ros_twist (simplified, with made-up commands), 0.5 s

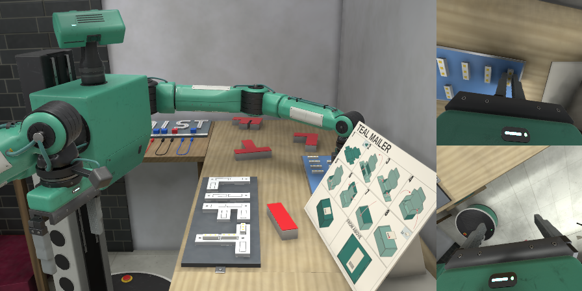R 405 -563 222, 0 0 -100, 0 -100 0, 110. L 790 222 20, 0 0 -100, 27 -96 0, 11. Base. Camera 862 -1034 606, -35 87 -34, 93 35 -4

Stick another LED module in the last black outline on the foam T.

right_twist: {linear: {x: 0.000, y: 0.000, z: 0.000}, angular: {x: 0.00, y: 0.00, z: 0.00}}
right_gripper: {position: 0.110}
left_twist: {linear: {x: -0.025, y: -0.014, z: 0.080}, angular: {x: 0.00, y: 0.00, z: 0.00}}
left_gripper: {position: 0.007}
cmd_vel: {linear: {x: 0.000, y: 0.000}, angular: {z: 0.000}}
